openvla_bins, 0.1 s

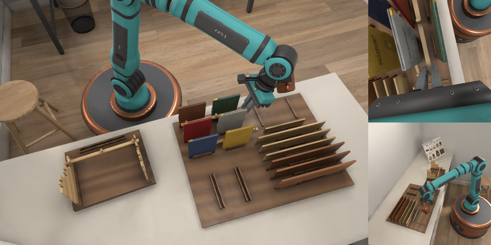R 223 -53 989, -28 55 78, -26 -83 49, 9. Base. Camera 930, -1 -50 -86

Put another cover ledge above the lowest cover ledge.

124 121 112 128 128 128 0 128 128 128
